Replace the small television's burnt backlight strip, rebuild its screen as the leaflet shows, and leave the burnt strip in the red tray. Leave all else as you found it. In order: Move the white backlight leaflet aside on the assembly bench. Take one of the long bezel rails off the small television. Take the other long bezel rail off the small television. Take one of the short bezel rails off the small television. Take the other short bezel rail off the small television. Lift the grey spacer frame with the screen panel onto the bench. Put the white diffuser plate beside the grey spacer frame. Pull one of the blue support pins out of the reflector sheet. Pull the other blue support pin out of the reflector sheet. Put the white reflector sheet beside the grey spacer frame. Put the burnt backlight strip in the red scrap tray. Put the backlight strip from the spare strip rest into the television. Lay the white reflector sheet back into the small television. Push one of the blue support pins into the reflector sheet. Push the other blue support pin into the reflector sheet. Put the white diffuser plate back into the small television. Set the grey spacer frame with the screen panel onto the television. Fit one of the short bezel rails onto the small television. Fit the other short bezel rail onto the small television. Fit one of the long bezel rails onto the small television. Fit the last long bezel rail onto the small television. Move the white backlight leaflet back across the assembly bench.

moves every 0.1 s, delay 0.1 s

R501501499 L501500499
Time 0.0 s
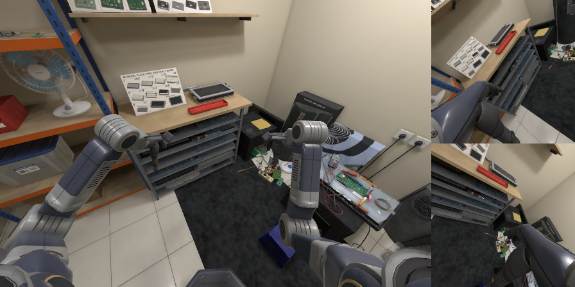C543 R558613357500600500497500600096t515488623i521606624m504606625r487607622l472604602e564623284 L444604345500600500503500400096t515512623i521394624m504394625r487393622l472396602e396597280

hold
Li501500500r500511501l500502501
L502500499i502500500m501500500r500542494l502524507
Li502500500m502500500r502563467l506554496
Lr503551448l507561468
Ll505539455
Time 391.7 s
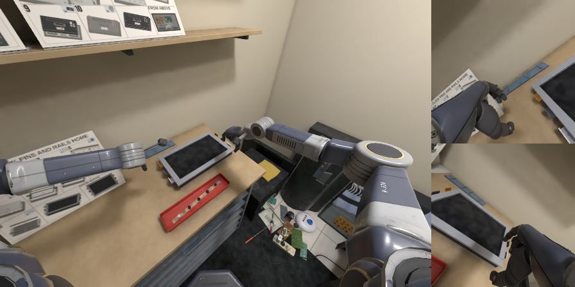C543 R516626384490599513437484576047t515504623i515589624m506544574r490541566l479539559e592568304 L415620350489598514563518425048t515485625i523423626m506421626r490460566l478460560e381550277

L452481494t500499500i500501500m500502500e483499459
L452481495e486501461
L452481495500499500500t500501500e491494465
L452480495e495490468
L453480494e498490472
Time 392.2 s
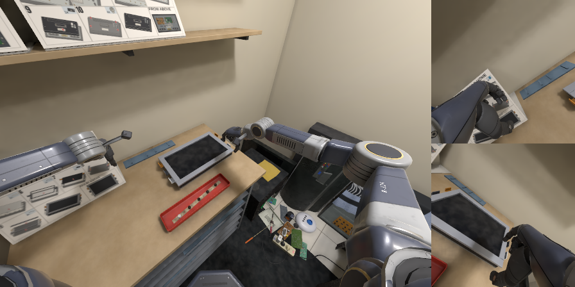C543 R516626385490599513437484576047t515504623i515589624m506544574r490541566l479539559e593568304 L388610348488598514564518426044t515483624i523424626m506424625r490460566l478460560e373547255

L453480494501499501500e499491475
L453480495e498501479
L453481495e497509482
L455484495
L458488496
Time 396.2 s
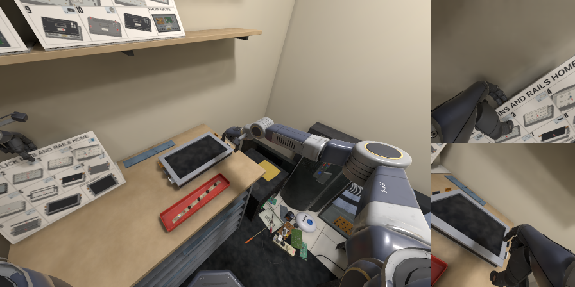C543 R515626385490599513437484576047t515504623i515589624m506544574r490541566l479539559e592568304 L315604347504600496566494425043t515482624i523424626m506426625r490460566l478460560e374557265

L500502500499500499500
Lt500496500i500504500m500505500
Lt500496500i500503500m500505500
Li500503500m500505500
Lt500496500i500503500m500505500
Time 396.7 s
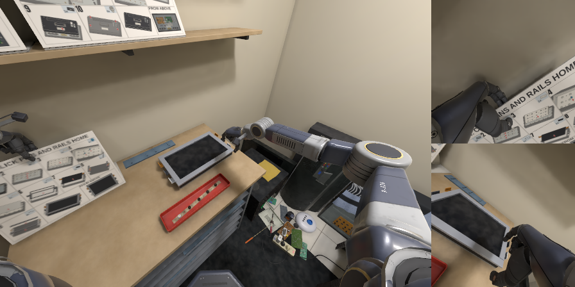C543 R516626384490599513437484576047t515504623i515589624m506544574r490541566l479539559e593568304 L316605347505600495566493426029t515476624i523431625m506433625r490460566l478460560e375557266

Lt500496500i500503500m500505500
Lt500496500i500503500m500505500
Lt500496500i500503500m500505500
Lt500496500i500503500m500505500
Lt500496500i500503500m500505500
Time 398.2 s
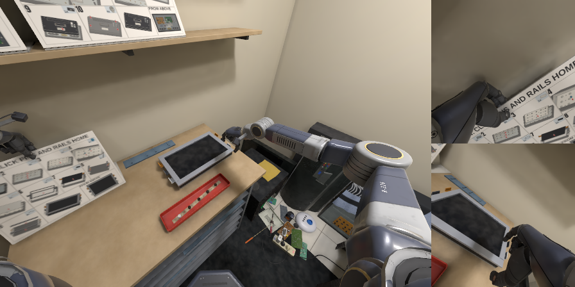C543 R516626384490599513437484576047t515504623i515589624m506544574r490541566l479539559e593568304 L315605347505600495566493426002t515462625i524445626m506444626r490460566l478460560e375557266

Lt504470485i497514493m499515492l501500497
Lr500500497
Li496515494m498515492r500500497l501499498
Ll501500498
Lr500500497l500500498
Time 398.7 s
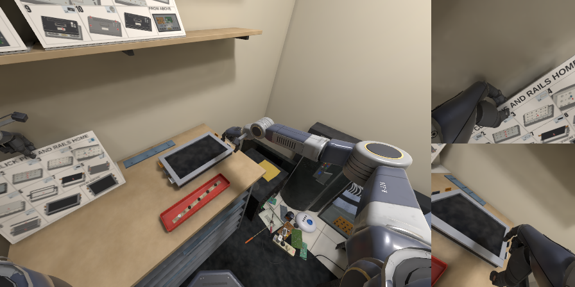C543 R516626384490599513437484576047t515504623i515589624m506544574r490541566l479539559e593568304 L316605347505600494566492426000t516458624i523445625m509446625r490460562l479460556e375557266

Li498515493r500500497l500500498
hold
Lm496516491r499499497l500499498
L503498496501500501500
L505497493502500502500
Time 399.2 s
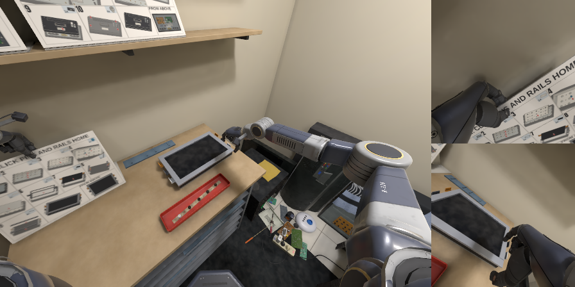C543 R516626384490599513437484576047t515504623i515589624m506544574r490541566l479539559e593568304 L316605347505600494566493425000t516458624i524446625m506445625r490459558l479459553e375557266

L509494489504500504500m500515492r500499499l500499499
L513492484506500505500e490493461
L516490481507500506500e493490455
L518490479507500506500r500498499l500500499
L520490479507500505500
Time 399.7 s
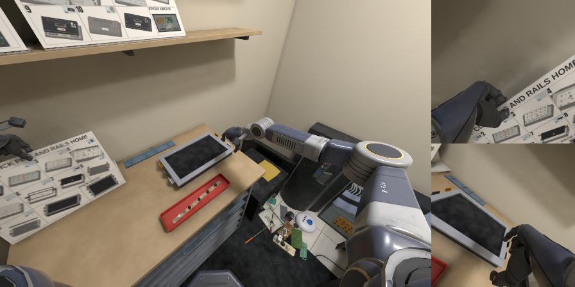C543 R516626384490599513437484576047t515504623i515589624m506544574r490541566l479539559e593568304 L321601341496600504566505425000t515458624i524446625m501446625r490458556l478458551e371555248

L520491479506500505500
L519490481505500504500
L517489483504500503500e504490475
L513486486503500503500t502473486m504515491
L509485490
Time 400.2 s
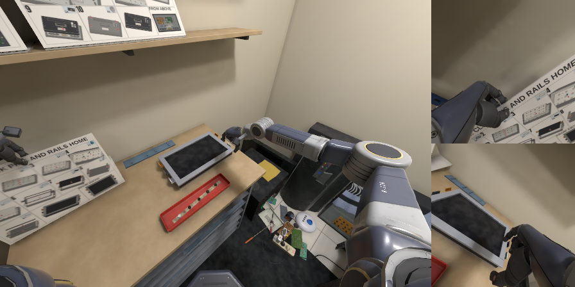C543 R516626385490599513437484576047t515504623i515589624m506544574r490541566l479539559e593568304 L330596331488598513565517426000t515459624i524446625m501447625r490457556l478458551e371551229

L505487495
L503492498
L501495499
hold
hold
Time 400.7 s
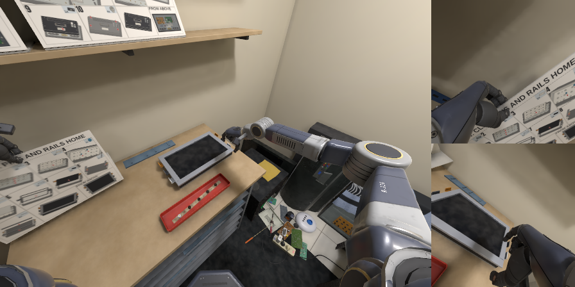C543 R516626385490599513437484576047t515504623i515589624m506544574r490541566l479539559e593568304 L331591330488598514565518427000t516459624i524446625m505447625r490457556l478458551e372549225

hold
hold
L505499497
L510499496500501500500t500473487i496515493m500514492
L518499494499501499500
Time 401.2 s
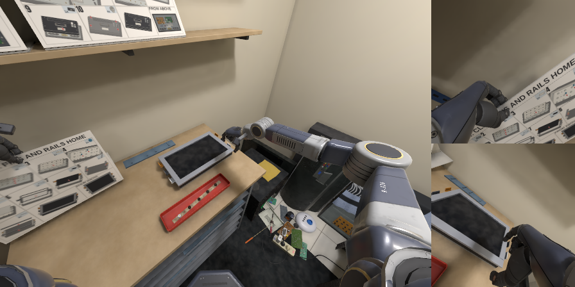C543 R516626385490599513437484576047t515504623i515589624m506544574r490541566l479539559e593568304 L332591329488598514565518426000t516459624i524446625m505447625r490457556l478458551e372548225

L525499492498501498500e503491495
L532499490497501498500m497512493e504488494
L536499489496502497500
L537499489497502497500e501502494
L537500489497502497500e500506495
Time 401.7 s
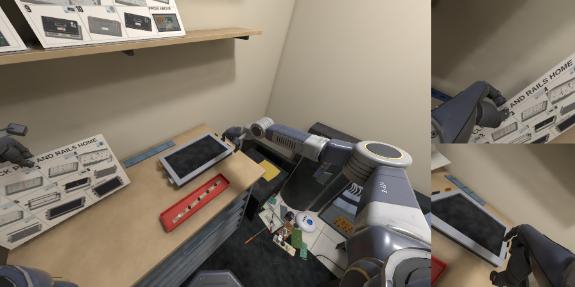C543 R516626385490599513437484576047t515504623i515589624m506544574r490541566l479539559e593568304 L347591325492599509564512424000t515459624i521446625m507447625r490457556l478458551e374545221

L537500489496502496500e501499498
L537499489495501496500e500499500
L537499489496500497500e499503502
L536500490496500497500
L532499491496501497500
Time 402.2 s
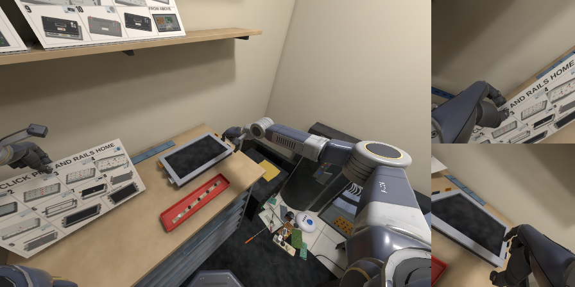C543 R516626385490599513437484576047t515504623i515589624m506544574r490541566l479539559e592568304 L367591319498600502563503422000t515459624i521446625m507447625r490457556l478458551e374547218

L528499492496501497500
L520500494
L512500496499500499500e498504505
L506499497499500499500
Lm498513493
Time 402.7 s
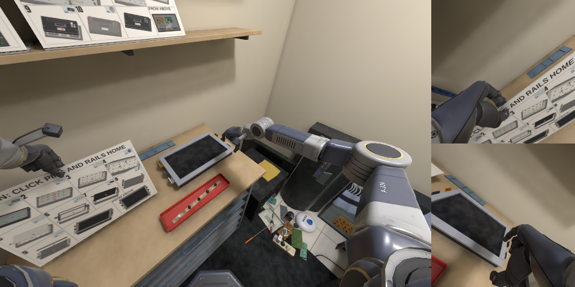C543 R516626385490599513437484576047t515504623i515589624m506544574r490541566l479539559e592568304 L378591316502600498563497422000t515459624i521446625m507447625r490457556l478458551e374546219

L501500499
hold
hold
Lt502472486i499513494
hold
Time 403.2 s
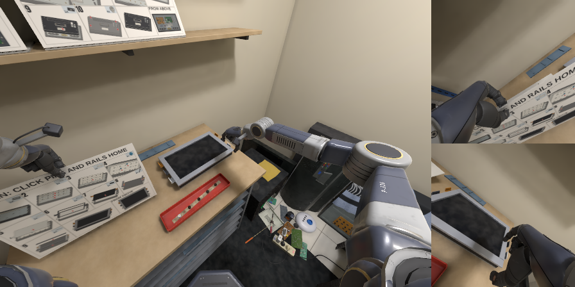C543 R516626385490599513437484576047t515504623i515589624m506544574r490541566l479539559e592568304 L378591316502600497563496422000t514459624i521447624m509447625r490457556l478458551e374547220

Lt503472486m496514492
Li498512495
L501501499500499500500
L500504500500498500500
L498507501500497500500
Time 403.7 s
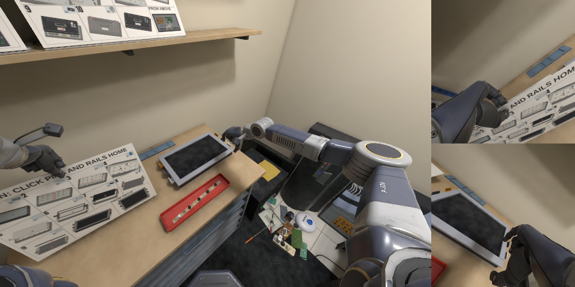C543 R516626385490599513437484576047t515504623i515589624m506544574r490541566l479539559e592568304 L378591316502600497563496423000t514459624i522447625m506447625r490457556l478458551e374547220

L498509501501496500500
L499509500
L500509499500499501500
L501506499
L501505499500500500500t503478491i499510496m499511495
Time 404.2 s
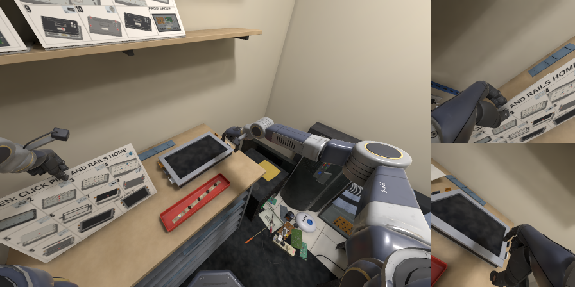C543 R516626385490599513437484576047t515504623i515589624m506544574r490541566l479539559e592568304 L377596317502600497567497426000t514459624i522447625m506447625r490457556l478458551e373549221

Lt501492498i500503499m500504499
Lt500501500i500499500m500499500
Lt500502500i500498500m501498500
Lt500503499i500497499m500497499
Lt500504500i500496500m500496500
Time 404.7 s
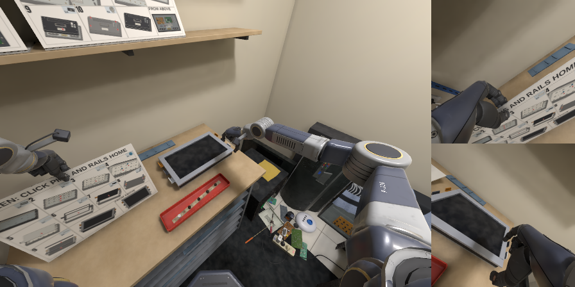C543 R516626385490599513437484576047t515504623i515589624m506544574r490541566l479539559e592568304 L377597317502600498567497426002t514461624i523445625m506445626r490457556l478458551e373549221

Lt501505500i500494500m500495500r500502504l501501504
Ll500501503
Lr500502507l501502506
Lr500501504l500501503
Lt500501500i501500500r500500504l500500503
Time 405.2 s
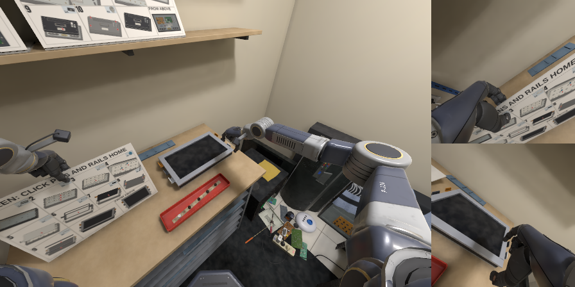C543 R516626385490599513437484576047t515504623i515589624m506544574r490541566l479539559e592568304 L377597317502600497567496426013t515466624i523438625m506439626r490459561l478460556e373550221

L499501502r500500502l500500502
L496502505499500499500r500500502
L491503510498501498500r500500502
L487504514498501498500l501500501e497499517
L486505516498501498500m501501499r500501501e497499519
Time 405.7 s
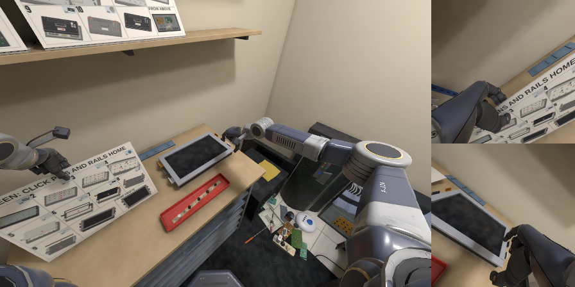C543 R516626385490599513437484576047t515504623i515589624m506544574r490541566l479539559e592568304 L374598321504600495566494425014t515467624i524438625m506439626r490459565l478460558e372550224

L486505516497501498500
L488506514497501498500l500500501
L489507512497500498500
L490507511497500497500
L490507511497500497500m499501500
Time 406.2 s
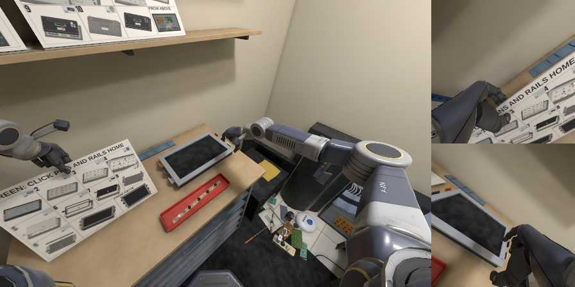C543 R516626385490599513437484576047t515504623i515589624m506544574r490541566l479539559e592568304 L366601329509599489565486425014t515467624i524438625m507439625r490460566l479461560e371551234

L490507511497500498500
L491506510497500498500
L494505507498500498500
L497503504
L499501501i500501500
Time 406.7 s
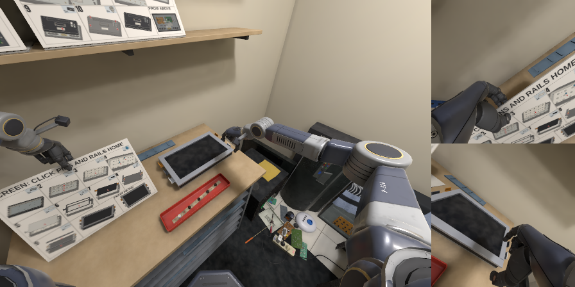C543 R516626384490599513437484576047t515504623i515589624m506544574r490541566l479539559e593568304 L362605334514598484563479426013t515467624i524438625m506440625r490460566l479460560e370554242

L500500500
Lm500499500
hold
Lt500505500i500495500m500494500
L501499499t500514500i500486500m500487500
L501497498501500501500t500518500i500482500m500483500
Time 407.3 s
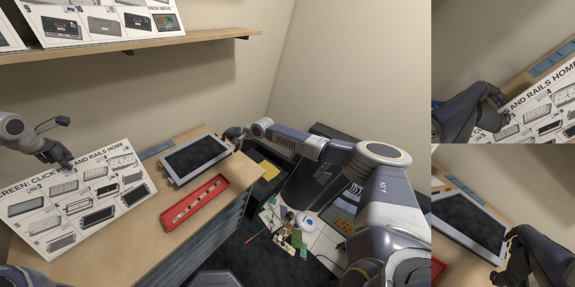C543 R516626385490599513437484576047t515504623i515589624m506544574r490541566l479539559e592568304 L361605335514598484564479426018t515470624i524437625m506436625r490460566l479460560e370554243

L502493498502500502500e501492497
L502491498504500503500t500507500
L502490498504500504500
L502489498504499504500
L502489498504500503500
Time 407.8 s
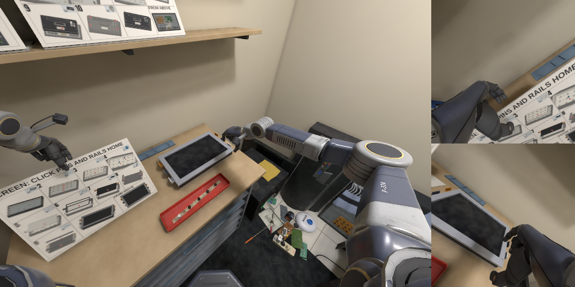C543 R516626385490599513437484576047t515504623i515589624m506544574r490541566l479539559e592568304 L361600335509599489565486425050t515486624i524420625m506421625r490460566l479460560e370551241

L502489498505500503500
L503488497504500504500
L506487494503500503500t500504500i500496500m500496500
L510485488502500502500t500512500i500488500m500487500
L515482482502500501500t500512500e503488485
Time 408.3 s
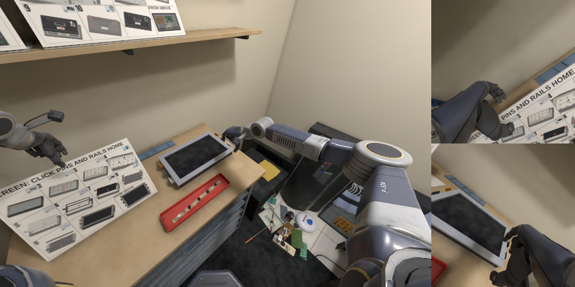C543 R516626385490599513437484576047t515504623i515589624m506544574r490541566l479539559e593568304 L363594333503600496565495424054t515488624i524418625m506419625r490460566l479460560e371549236

L518480479e504486484
L519481479500500500500e503492487
L515486483e501501494
L509492489e499507498
L504497495
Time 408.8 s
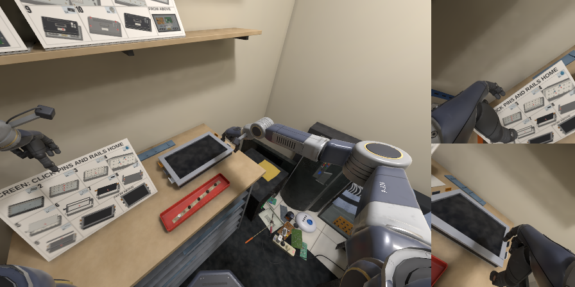C543 R516626385490599513437484576047t515504623i515589624m506544574r490541566l479539559e592568304 L371585324502600498565497424075t515498624i524409625m506408625r490460566l479460560e372546228

hold
L501500499
hold
hold
hold
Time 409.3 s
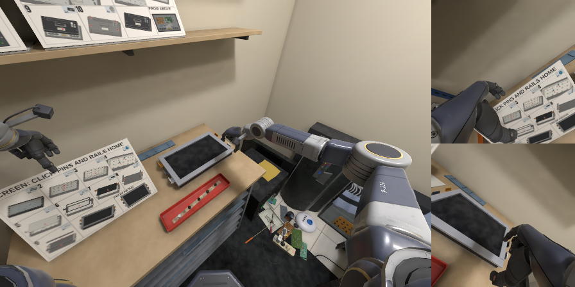C543 R516626385490599513437484576047t515504623i515589624m506544574r490541566l479539559e592568304 L371584323502600497565496424075t515498624i524409625m506408625r490460566l479460560e372547228

hold
hold
hold
hold
